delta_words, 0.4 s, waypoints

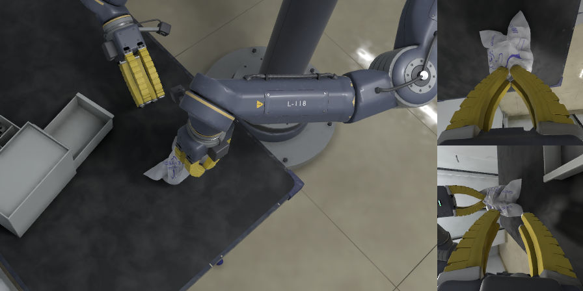R -16 1030 617, 44 42 -79, -21 91 37, 41. L 86 1009 466, 0 100 0, 77 0 63, 0. Camera 1115, 11 89 45, 99 -12 0

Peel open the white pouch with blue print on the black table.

R close 1 L left 18 up 58 away 19 ccw 2
